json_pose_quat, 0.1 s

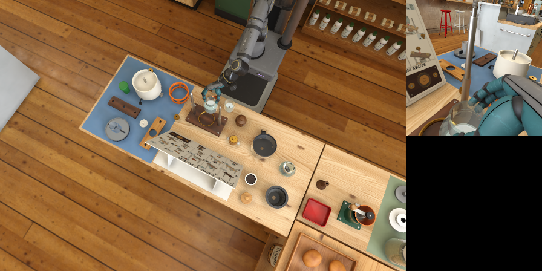R 549 -34 135, 58 15 -80, 25 -97 0, 41, tips 13 12 104, 17 66 105, 3 65 105. Base. Camera 1019 204 1346, -23 -15 -96, -45 89 -3
{"arm": {"position": [0.549, -0.034, 0.135], "rotation": [0.040, -0.941, -0.120, -0.313], "gripper": 0.041, "thumb": [0.013, 0.012, 0.104], "index": [0.017, 0.066, 0.105], "middle": [0.003, 0.065, 0.105]}, "base": [0.000, 0.000, 0.000]}

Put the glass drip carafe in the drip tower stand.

{"arm": {"position": [0.594, -0.029, 0.116], "rotation": [0.038, -0.942, -0.120, -0.311], "gripper": 0.027, "thumb": [0.014, 0.032, 0.100], "index": [0.017, 0.053, 0.103], "middle": [0.003, 0.058, 0.103]}}
